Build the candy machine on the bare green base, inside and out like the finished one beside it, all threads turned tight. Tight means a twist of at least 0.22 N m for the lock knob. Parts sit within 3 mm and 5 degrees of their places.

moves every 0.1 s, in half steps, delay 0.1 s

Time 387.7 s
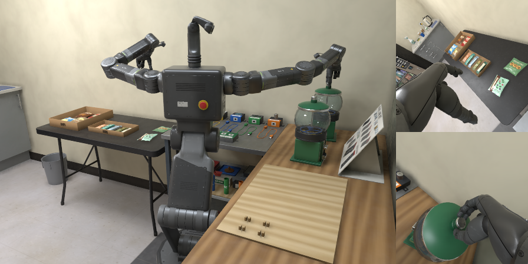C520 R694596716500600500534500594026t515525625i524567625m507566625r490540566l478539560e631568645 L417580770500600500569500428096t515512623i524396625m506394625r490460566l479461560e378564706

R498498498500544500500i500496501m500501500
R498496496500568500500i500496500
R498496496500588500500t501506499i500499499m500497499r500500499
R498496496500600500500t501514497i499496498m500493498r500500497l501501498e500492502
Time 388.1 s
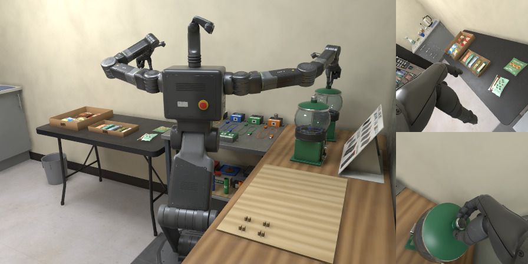C520 R694596716500600499559501581026t515523625i524564626m506566625r490540566l478539560e632569640 L417580770500600500569500428096t515512623i524396625m506394625r490460566l479461560e378564706

R498498498500610500500t502522494i498491497m499489496
R496496500500616498500t502520494i498490497r500500497l501500497
R496496500500616498500t502516496i499491498m500491497r500500497l500500498
R498496498500610498500t502518495i499491497m500491496l500500498e471474601
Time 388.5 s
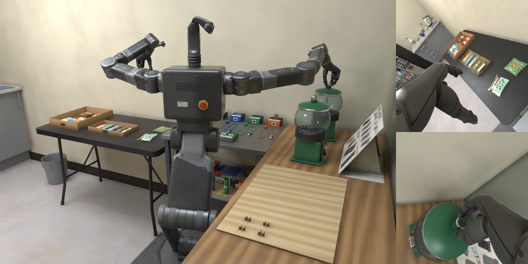C520 R694596716500600499597501523022t514527624i524564625m506564625r490540563l479540558e631567644 L417580770500600500569500428096t515512623i524396625m506394625r490460566l479461560e378564706

R498496498500600500500t503520494i498490497m500490496r500500497l500500498
R496496498500566500500t503522493m499489495l501501498
R496496498500530500500r500500497l500501498
Rl500501498
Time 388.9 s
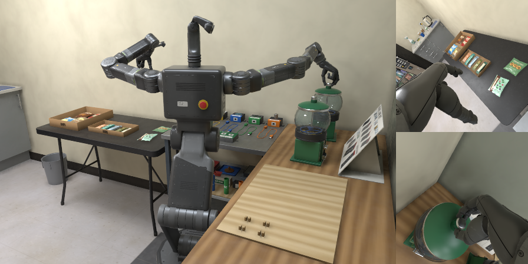C520 R694597716500600500591500459022t514527624i524563625m506564625r491540560l479540555e625563663 L417580770500600500569500428096t515512623i524396625m506394625r490460566l479461560e378564706

Rt503515496i499493498m500492497r499501497l500500498
Rt503514496l500501498
hold
Rr500501499l500501499
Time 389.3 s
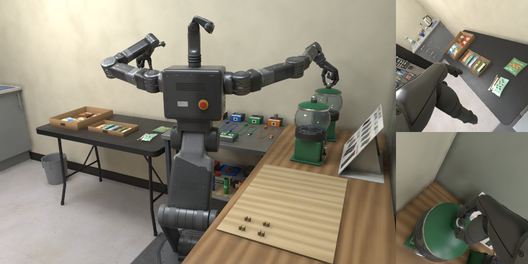C520 R694596716500600500590500457022t514526624i524564625m506564625r490541557l478541552e624563664 L417580770500600500569500428096t515512623i524396625m506394625r490460566l479461560e378564706

R496494498
hold
Rr500502499
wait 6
R496494498500498500500t501508498i499496499m500495498
R496494498500492500500t500501500i500499500m500499500
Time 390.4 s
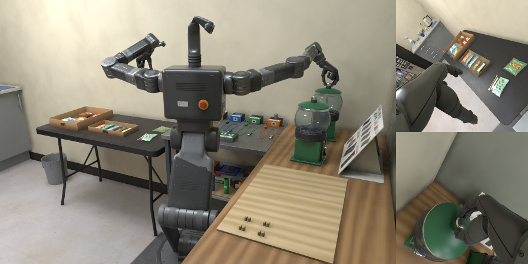C520 R694596716500600500590500457022t514526624i524564625m506564625r490543555l478542551e624563664 L417580770500600500569500428096t515512623i524396625m506394625r490460566l479461560e378564706

R496494498500472500500t500499500i500501500m500501500
R496496498500452500500t500498500i500501500m500502500
R496496498500426500500t500498500i500502500m500502500
R498498500500406500500t500497500i500502500m500503500
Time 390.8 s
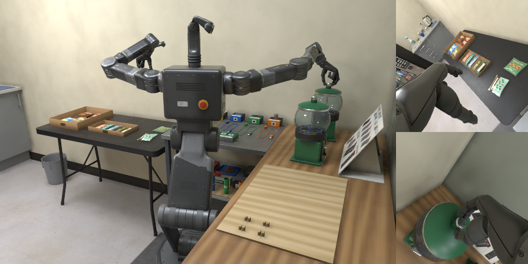C520 R694596716500600499598500478027t514524624i524566626m506566626r490543555l478542551e627564657 L417580770500600500569500428096t515512623i524396625m506394625r490460566l479461560e378564706

R498498498500394500500i500503500m500503500
R498498498502392502500t500499500m500503500e516512430
R500498498502392502500i500503500m500503500r500498504l500498502
R500498498502396500500t501500500r500499503l500499503
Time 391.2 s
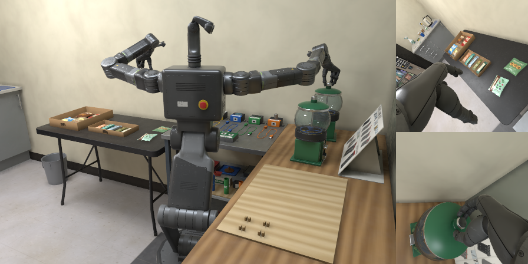C520 R693596716500600499588501547032t514522624i524570626m506570626r490543556l478542551e631568642 L417580770500600500569500428096t515512623i524396625m506394625r490460566l479461560e378564706

R500496500502398500500r500498507l501498506
R500496500500404500500r500499504
R498496502502430500500l500500503
Rr500500502l500500502
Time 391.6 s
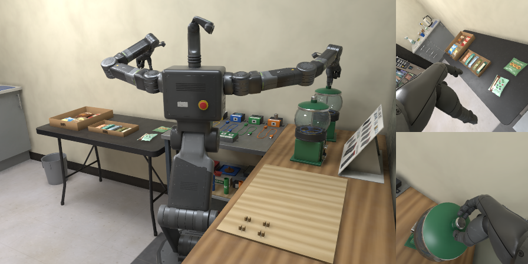C520 R694596716500600499541501591034t515522624i524571626m506571626r490541562l479539557e631568642 L417580770500600500569500428096t515512623i524396625m506394625r490460566l479461560e378564706

R496498498500490498500l500500502
Rr500500502
R498498496500500500500r500500502
hold
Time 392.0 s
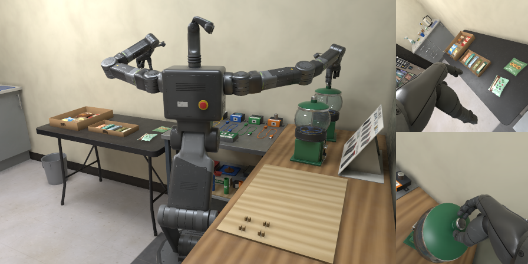C520 R694596716500600500533500595034t515522624i524571626m506571626r490541564l478540559e631568645 L417580770500600500569500428096t515512623i524396625m506394625r490460566l479461560e378564706

Rr500500502
hold
Rt500502501i500496500m500497500
R498496498500502500500t500504501i500493500m500494500
Rt500505500
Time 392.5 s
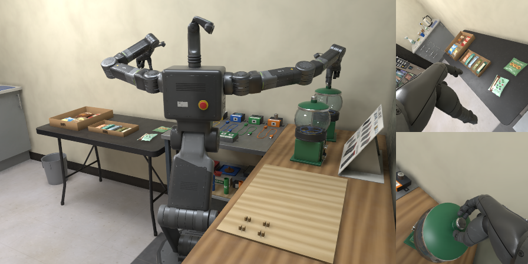C520 R694596716500600500533500594033t515522624i524570626m506571626r490541566l478540559e631568645 L417580770500600500569500428096t515512623i524396625m506394625r490460566l479461560e378564706

R498496498500504500500t500506500i500493500m500494500
R498496500500506500500t500502499i500493499m500494499
R498498498500518498500t500502499i500497499m500499499
R498498498500532498500t501511497i499495498m500496498r500500499
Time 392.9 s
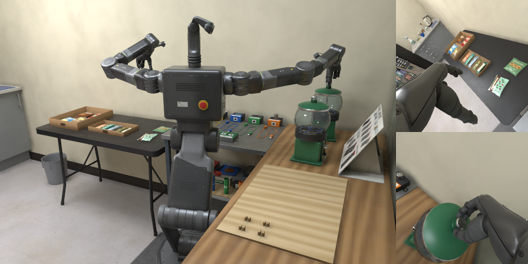C520 R694596716500600500535500594023t515525625i524563626m506565626r490541566l478540559e631568645 L417580770500600500569500428096t515512623i524396625m506394625r490460566l479461560e378564706

R498496496500554500500t502521494i498492497m500493497r500500497l500500497
R498496496500574500500t503519495l501500497
R498496498500594500500r500500497e501492488
R498496498500604500500i498491497r500500497l501501498
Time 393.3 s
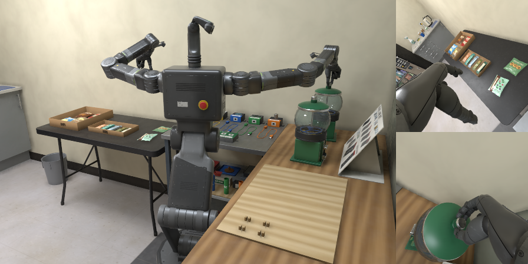C520 R694596716500600499564501577021t514527624i524563626m506564625r490541564l479540557e632569639 L417580770500600500569500428096t515512623i524396625m506394625r490460566l479461560e378564706

R498496498500614500500t503519495i498489497m500492497l500500498
R496496498500620500500t503520494m500491496r500500497l500500498
R496496498500614498500t503522493i498488496r499500497l500500498
R496496498500606498500t504523493i497487496m499490496l500501498
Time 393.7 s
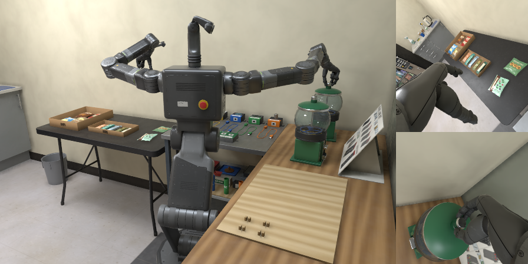C520 R694596716499600499599501514021t514528624i525563626m506564625r491541561l479540555e630567646 L417580770500600500569500428096t515512623i524396625m506394625r490460566l479461560e378564706

R496496498500586498500r500501497l500501498
R496494496500552500500l500501498
Rr500501498
hold
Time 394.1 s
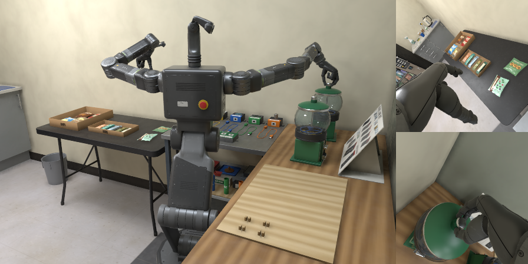C520 R694596716500600499590499457020t515528624i524564626m506564625r490541557l478541552e624564664 L417580771500600500569500428096t515512623i524396625m506394625r490460566l479461560e378564706

R498496496500500500500
Ri498486495r500501499
R496496498
hold
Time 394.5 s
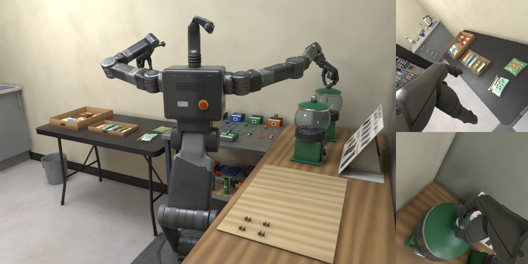C520 R694596716500600499590500456020t515528624i524564626m506564625r490542557l478541551e624564664 L417580770500600500569500428096t515512623i524396625m506394625r490460566l479461560e378564706

hold
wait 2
R496494498500496500500t502519494i497489496m500492497
R496496498500490500500t501508498i499495499m500496499e504494482
R498496498500472500500t500499500i501500500m500501500
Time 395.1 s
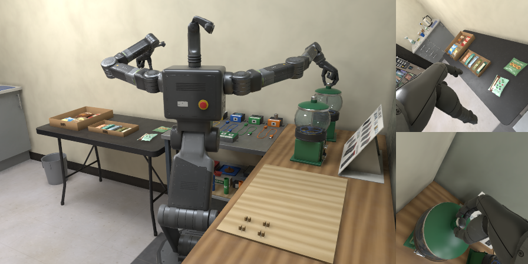C520 R694596716500600499590500457020t515528624i525564626m506564625r490542556l478541551e624564664 L417580770500600500569500428096t515512623i524396625m506394625r490460566l479461560e378564706

R498496498502452500500i501501500
R498496498502426500500t499498500i500501500m500502500
R498498498500406502500t499498500i499502500m500502500
R500498498500394500500t499496500i499504500m500504500r500500501
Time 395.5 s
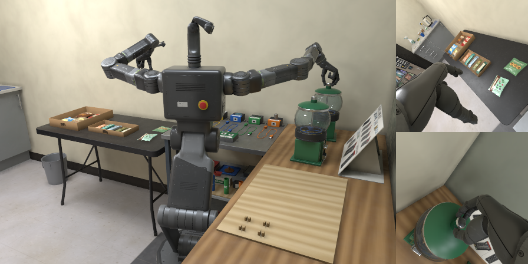C520 R694596716500600500599500485025t516526625i525566626m505566626r490542556l478541551e628565653 L417580770500600500569500428096t515512623i524396625m506394625r490460566l479461560e378564706

R500498498500392500500t500495500i499507499m500505500r500498503l500499504
R498496498502392500500t500497500i499505499m501504500r500498506l500499503
R498496500500392502500t500499500i499502500r500499504l501497504
R500498500500398500500t500501500r500500503l501499504e499496510
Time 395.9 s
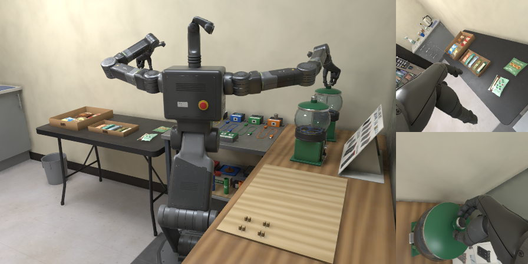C520 R694596716500600499584501555035t515521624i524572625m506571626r490541559l478540554e632569640 L417580770500600500569500428096t515512623i524396625m506394625r490460566l479461560e378564706

R500498500502402500500i500499500r500500502l501499504
R498496500502430500500r500500502
R496498500502466500500r500500502l500500502
Rr500500502
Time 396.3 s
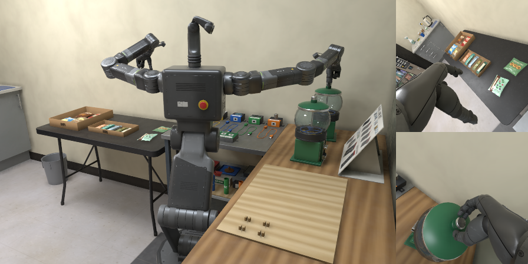C520 R694596716500600500537500593034t515522624i524571625m506572626r490540563l479539558e631567644 L417580770500600500569500428096t515512623i524396625m506394625r490460566l479461560e378564706

Rr500500502
hold
hold
hold
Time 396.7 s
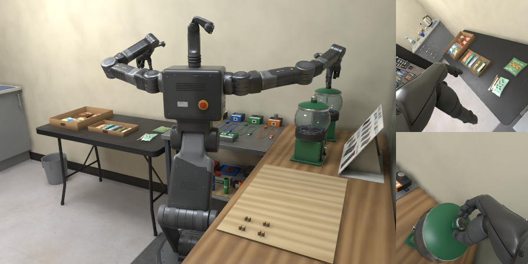C520 R694596716500600500533500595034t515522624i524571625m506572626r490540565l479539559e631567645 L417580770500600500569500428096t515512623i524396625m506394625r490460566l479461560e378564706

R500498498
Rr500500501
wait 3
R498498500t500501500i500499500m500498500
R498498500500502500500t500505500i500495500m500494500
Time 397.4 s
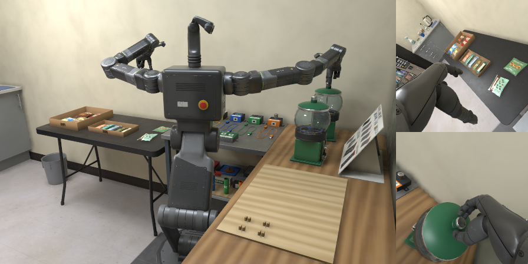C520 R694596716500600500533500594034t515522624i524571625m506572626r490540566l479539559e631567645 L417580770500600500569500428096t515512623i524396625m506394625r490460566l479461560e378564706

R498498500500504500500
R498496498500508500500t500505500i500495500m500494500
R498496498500516500500t500499500i500495500m500494500
R498496498500530500500i500495500m500494500
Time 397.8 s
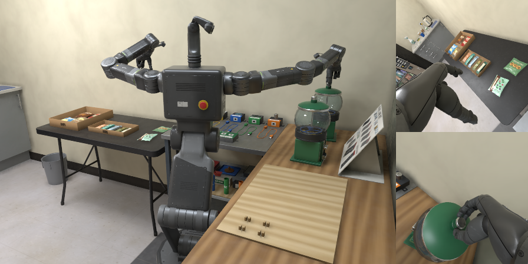C520 R694597716500600500537500593025t515525625i524566625m506565626r490540566l479539559e631567645 L417580770500600500569500428096t515512623i524396625m506394625r490460566l479461560e378564706

R498498498500554498500t500506499i500498500m500497499
R496498496500576498500t501517496i499496498m499495497r500500497l500501498
R496498496500594500500t502525493i499493497m499491495l501500497
R496496498500606500500t504525492i498490496m499489494l501500497e497488516
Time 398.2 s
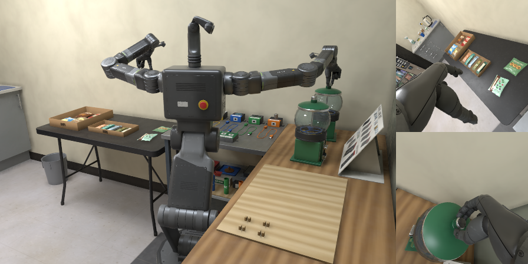C520 R694597716500600499569500572022t514527624i524565625m506564626r490540565l479539558e632569639 L417580770500600500569500428096t515512623i524396625m506394625r490460566l479461560e378564706

R498496500500614500500t504521494r500500497l501501498
R498496500500618498500i498489497l500500498
R498494500502616498500t503522493i498488497m500489496r500500497l500500498
R498494500500608498500r500500497l500500498
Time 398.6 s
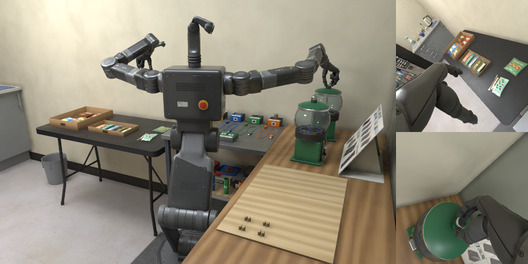C520 R694597716500600499600500505021t515528624i524564625m505563625r491540561l479540555e631567645 L417580770500600500569500428096t515512623i524396625m506394625r490460566l479461560e378564706

R498494500500588500500t504523492l500501498
R498496498500552500500r499501497l500501498
hold
hold
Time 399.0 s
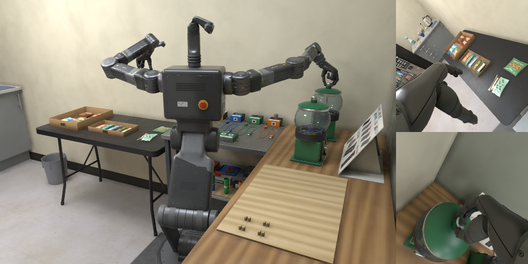C520 R694597716500600499590499456020t513528624i524564625m506563625r490541558l479540553e624564664 L417580771500600500569500428096t515512623i524396625m506394625r490460566l479461560e378564706

Rr500501498l500501499
R498496498
hold
hold
Rt505516496i498492498m500492497r500502499l500500499
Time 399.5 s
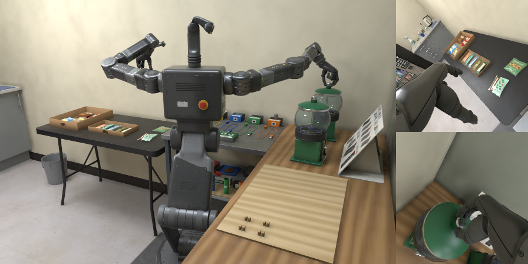C520 R694597716500600499590500456020t514528624i524564626m506563625r490542556l478542551e624564664 L417580770500600500569500428096t515512623i524396625m506394625r490460566l479461560e378564706

Rt504512497i498494498m500494498r500501499
R498496498500496500500t501504499i499498499m500498499r499500500l500501500
R498496500500490500500t499500500i501500500m500501500r500499501l500500501e505494486
R498496500500474500500t499499500i501501500m500501500
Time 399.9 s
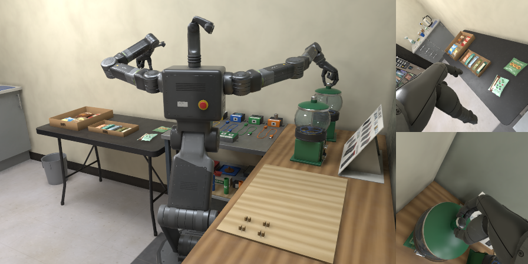C520 R694597716500600499590500457022t515527624i524565626m505564626r490543556l478542551e624564664 L417580770500600500569500428096t515512623i524396625m506394625r490460566l479461560e378564706

R498496500500452500500t499499500i500501500m500502500
R500498498500424502500t500498500i500502500m500502500
R500498498500406502500t500495500i500506500m500506500r500499501l501500501
R500498496502396500500i500505500m501506499r500499502l500500503
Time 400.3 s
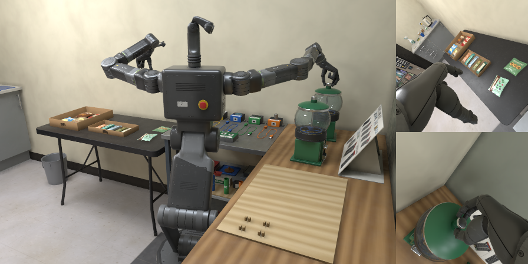C520 R694597716500600499599500486026t514525624i524567626m505567626r490542557l478542552e628565654 L417580770500600500569500428096t515512623i524396625m506394625r490460566l479461560e378564706

R498498496502392500500t501498500m501504499r500499506l501498505
R498496496500394500500i499501500r500499505l500499503
R498496498500396500500l501498504e504504480
R500498500502400502500t500501500r500500502
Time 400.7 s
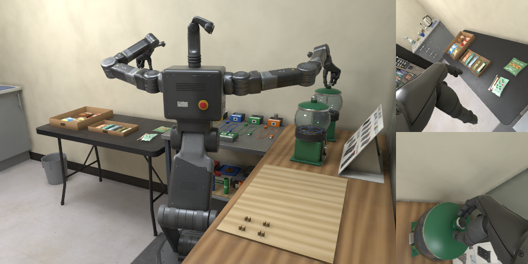C520 R694597716500600499584501554035t515521624i524571626m506572625r490540562l478540556e632569640 L417580770500600500569500428096t515512623i524396625m506394625r490460566l479461560e378564706

R500498500502404502500r500500502l501499503
R498498500502428500500r500500502
R496498500502462498500r500500502
R498498498500488498500r500500502
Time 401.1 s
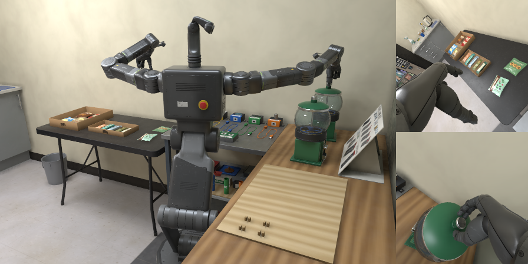C520 R694597716499600500537500593034t515522624i524571626m506572625r490540564l479539559e631568644 L417580770500600500569500428096t515512623i524396625m506394625r490460566l479461560e378564706

hold
R498496498
hold
hold
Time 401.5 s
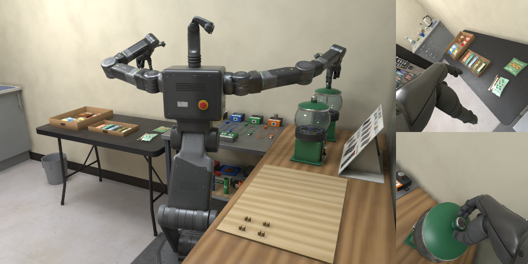C520 R694597716500600500532500595034t515522624i524571626m506572625r490540566l479539559e631567646 L417580770500600500569500428096t515512623i524396625m506394625r490460566l479461560e378564706

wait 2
Rt500505500i500494500m500495500
R498496498500502500500
R498496498500504500500t500505500i500494500
R498498498500508500500t500500499i500494500m500495500
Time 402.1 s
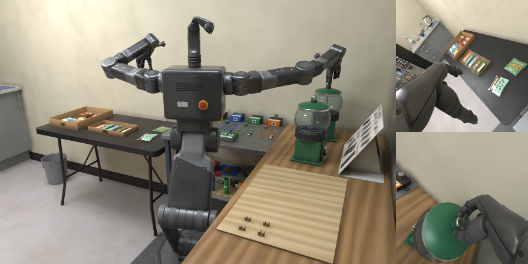C520 R694597716500600500533500594027t515525625i524566626m506568625r490540566l479539559e631567646 L417580770500600500569500428096t515512623i524396625m506394625r490460566l479461560e378564706

R498498498500518500500i500498499
R498498498500530500500i500499499m500495500
R498498498500554500500m500495500
R496496498500574500500t501508499i499494499m500497499r500500499e505496469
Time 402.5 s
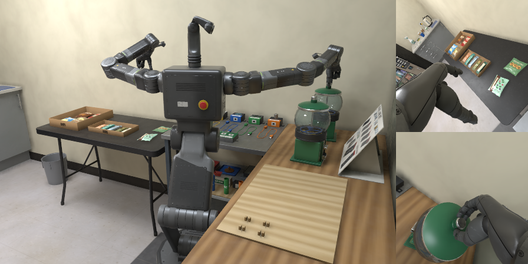C520 R694597716500600500547500588025t514524624i524565625m506564626r490540566l479539559e631568643 L417580770500600500569500428096t515512623i524396625m506394625r490460566l479461560e378564706

R496496496500592500500t502515497i499491498m500495497r500500497l500500498
R496496496500602500500t502519495i499489497m499491495l501500497
R496496498500610498500t503518495i498489497m499490495r500500497
R496496498500618498500t503518495m499490496r500500497l501501497
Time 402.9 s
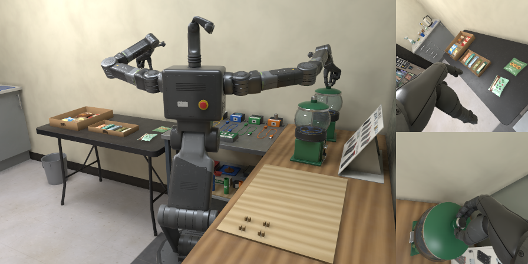C520 R694597716499600499589501545021t514527624i525563625m506564625r490540563l479539557e632568639 L417580770500600500569500428096t515512623i524396625m506394625r490460566l479461560e378564706

R496496498500618498500t503520494i497488496m500490496r500500497
R496496498500614500500r500500497l500500498
R494494499500590500500r500500497l500500498
R494494499500552500500l500500498
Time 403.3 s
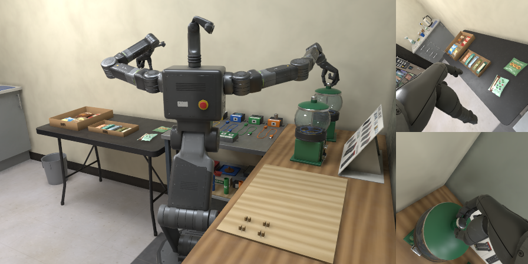C520 R694597716500600500595500470021t514527624i524563625m506563625r491540560l479540554e628565655 L417580770500600500569500428096t515512623i524396625m506394625r490460566l479461560e378564706

hold
Ri498487496r499501498l500501498
hold
hold
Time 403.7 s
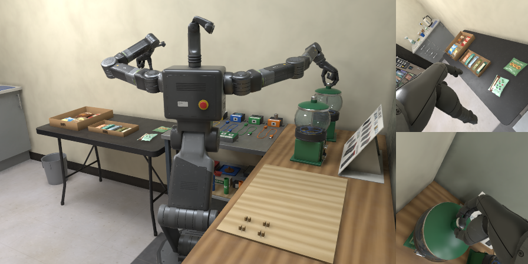C520 R694597716500600499590500456021t514527624i524563625m506563625r490540558l479540552e624564664 L417580770500600500569500428096t515512623i524396625m506394625r490460566l479461560e378564706

Rr500501499l500501499
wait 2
Rr500502499
Rt502511498i498493498m500494498r500501500
R496496498500494500500t500501500i500499500m500499500r500499500
R496496498500482500500t500499500i500501500m500501500e510494475
R496496498502464500500t500499500i500501500m500501500r500499500
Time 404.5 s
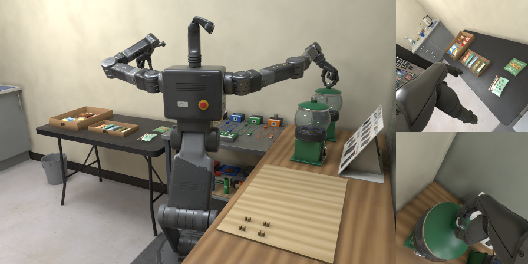C520 R694597716500600499590499457022t514527624i524564626m506564625r490542556l478541551e624564664 L417580770500600500569500428096t515512623i524396625m506394625r490460566l479461560e378564706

R498498500502440502500t500498500i500502500m500502500
R500498500500416502500t500497500i500502500m500502500
R500498500500400502500t500495500i499506499m500506499r500500503l500500502
R498498498502392500500t500497500r500499503l500499503
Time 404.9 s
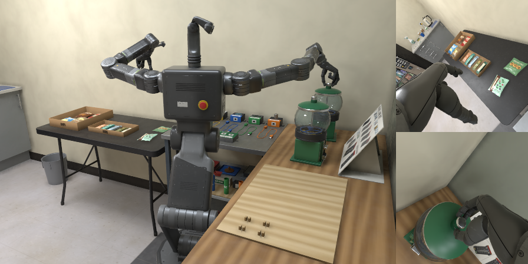C520 R694597716500600499600500492027t514524624i525567626m506567626r490541556l478541551e629565651 L417580770500600500569500428096t515512623i524396625m506394625r490460566l479461560e378564706

R498496498502392500500t500499500i499503500m500503500r500499507l501498506
R500496498502394500500l500499504
R500496500502398500500l500500503
R500498500502400500500r500500502l500500502
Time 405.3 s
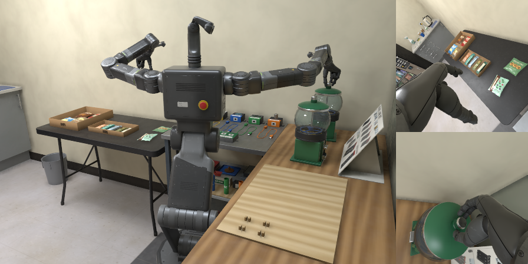C520 R694597716500600499580501560034t514522624i524572626m506571625r490540563l479540556e632569639 L417580770500600500569500428096t515512623i524396625m506394625r490460566l479461560e378564706

R498498500500410500500r500500502
R498498500500440500500
Rr500500502l500500501
hold
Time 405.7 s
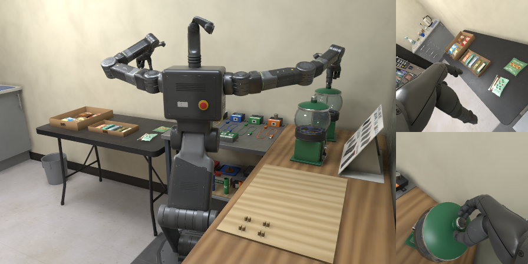C520 R694597716500600500534501594034t514522624i524571626m506571625r490540565l478540558e631568645 L417580770500600500569500428096t515512623i524396625m506394625r490460566l479461560e378564706

hold
Rl501499501
hold
hold
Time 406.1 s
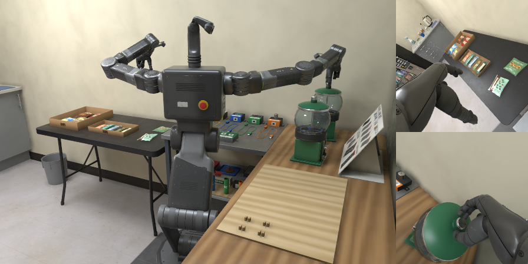C520 R694597716500600499532501595034t514522624i524571626m506571625r490540566l479539559e631568646 L417580770500600500569500428096t515512623i524396625m506394625r490460566l479461560e378564706

Rt501502501i500496500m500497500
R498496498500502500500t501504501i500494500m500495500
R498496498500504500500t500505500i500494500m500495500e499494490
R498496498500508500500t500506500i500493500m500495500
R498496498502516500500t500502500i500493500m500495500
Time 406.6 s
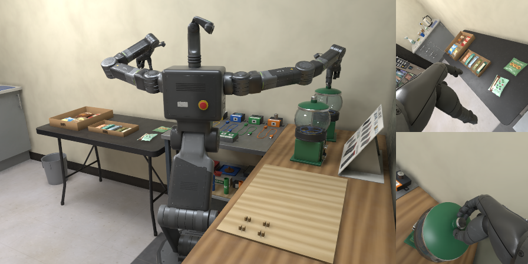C520 R694597716500600499534501594026t515525625i524566626m506567625r490540566l479539560e631567645 L417580770500600500569500428096t515512623i524396625m506394625r490460566l479461560e378564706

R498498498500530500500i500498500m500495500
R498498498500554498500t501507498i499495498m500498499
R498498496500576498500t502516496i498492497m500495497r500501498l500501498
R498498496500592500500t503524493i498488496m500492496r500500497l500500497
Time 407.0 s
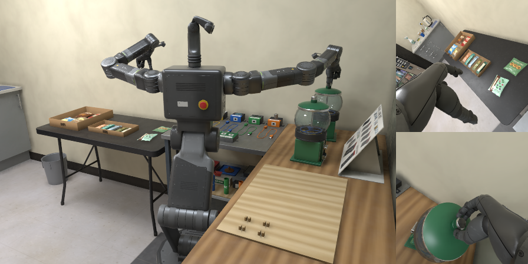C520 R694597716500600499552501586024t514525625i524564626m506564626r490540566l479539560e631568641 L417580770500600500569500428096t515512623i524396625m506394625r490460566l479461560e378564706

R498496498500602500500t504521494
R498496500500610500500r500500497l501500497
R496496500500616498500t504518495r500500497e484478564
R496496500500616498500t504520494i498487496m500491496r500500497l501501498
